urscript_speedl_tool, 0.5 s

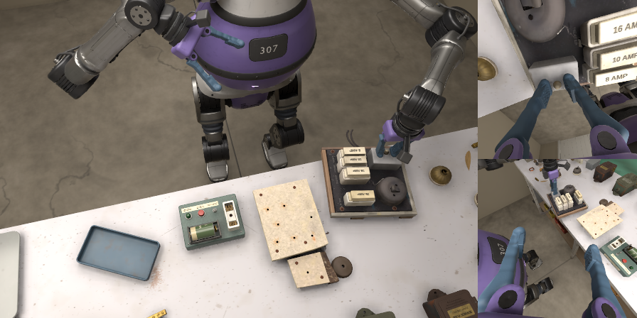R -19 643 568, 78 60 -19, -44 30 -85, 100. L 413 865 470, 0 100 0, -100 0 -5, 22. Camera 957, 1 89 46, 100 -1 0

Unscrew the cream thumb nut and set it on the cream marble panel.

speedl(in_tool([0.000, 0.000, 0.000, 0.00, 0.00, 0.00]), a=5) # right
rq_move(0) # right
speedl(in_tool([0.000, 0.000, 0.000, 0.00, 0.00, 2.08]), a=5) # left
rq_move(200) # left
